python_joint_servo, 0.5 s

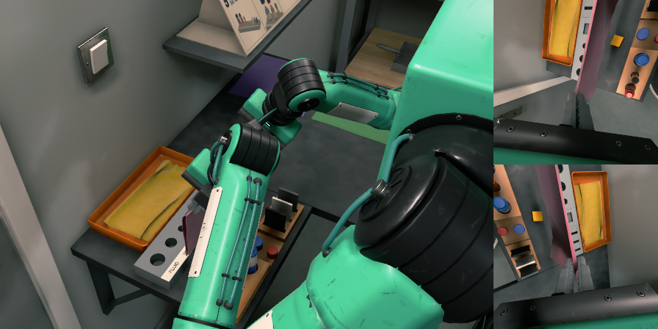R joints 14 24 -42 132 6 -104 -42, 454 -129 245, 50 -1 -87, 87 1 50, 8. L joints 28 23 -60 128 10 -106 -25, 453 66 247, 50 -2 -87, -87 0 -50, 2. Torso joints 846. Base. Camera 94 578 947, 33 -64 -69, -88 -47 2
right.servo_j([0.244, 0.424, -0.733, 2.311, 0.112, -1.822, -0.729])
right.gripper.move(0.008)
left.servo_j([0.493, 0.402, -1.046, 2.237, 0.183, -1.853, -0.439])
left.gripper.move(0.002)
torso.move(0.846)
base.move(0.000, 0.000, 0.000)

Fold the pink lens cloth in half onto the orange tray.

right.servo_j([0.242, 0.427, -0.730, 2.311, 0.114, -1.820, -0.730])
right.gripper.move(0.007)
left.servo_j([0.494, 0.399, -1.047, 2.234, 0.182, -1.855, -0.439])
left.gripper.move(0.000)
base.move(0.003, 0.031, 0.000)
